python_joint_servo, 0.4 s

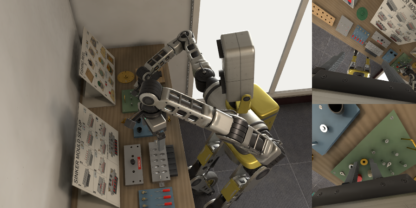R joints 80 108 -98 119 -96 73 153, 252 -476 858, 0 0 -100, 62 -78 0, 32. L joints 143 -4 -122 35 -32 116 -143, 446 40 1303, 0 0 -100, 0 -100 0, 110. Torso joints 390. Base. Camera 689 600 2166, -28 -59 -76, -89 45 -3
right.servo_j([1.399, 1.880, -1.716, 2.070, -1.675, 1.275, 2.668])
right.gripper.move(0.032)
left.servo_j([2.489, -0.071, -2.134, 0.615, -0.566, 2.016, -2.493])
left.gripper.move(0.110)
torso.move(0.390)
base.move(0.000, 0.000, 0.000)

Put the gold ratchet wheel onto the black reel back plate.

right.servo_j([1.419, 1.869, -1.760, 2.058, -1.691, 1.255, 2.670])
left.servo_j([2.488, -0.077, -2.135, 0.600, -0.567, 2.024, -2.497])
torso.move(0.388)
